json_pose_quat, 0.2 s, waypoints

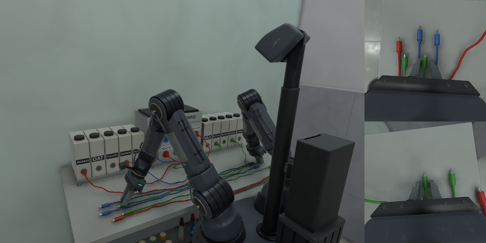R 407 -450 19, -1 -50 -87, -100 2 0, 24. L 392 406 29, 3 49 -87, 100 -6 0, 24. Base. Camera -468 657 632, 82 -50 -27, -52 -86 3
{"right": {"position": [0.407, -0.450, 0.019], "rotation": [0.185, 0.678, -0.688, 0.180], "gripper": 0.024}, "left": {"position": [0.392, 0.406, 0.029], "rotation": [0.176, -0.702, -0.664, -0.186], "gripper": 0.024}, "base": [0.000, 0.000, 0.000]}

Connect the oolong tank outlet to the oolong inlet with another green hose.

{"right": {"position": [0.407, -0.451, 0.014], "rotation": [0.184, 0.678, -0.688, 0.180]}, "left": {"position": [0.397, 0.407, 0.025], "rotation": [0.175, -0.702, -0.664, -0.186]}}
